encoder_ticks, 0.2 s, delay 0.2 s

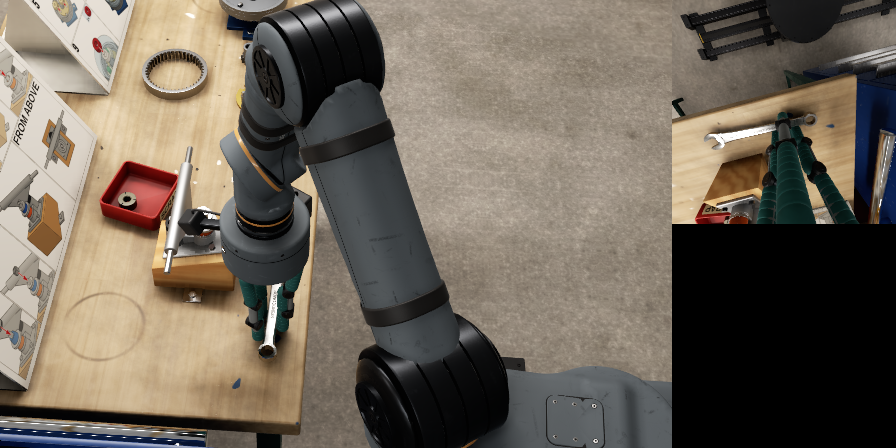R joints 5 54 41 122 -5 21 88, 378 -281 22, -1 2 -100, -47 88 2, 22. Torso joints 817. Camera 317 417 1076, -1 -63 -77, -100 -4 5
2106,2659,2513,3435,1988,2289,3046,22,817

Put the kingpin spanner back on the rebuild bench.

2100,2666,2530,3437,1995,2257,3050,1,818
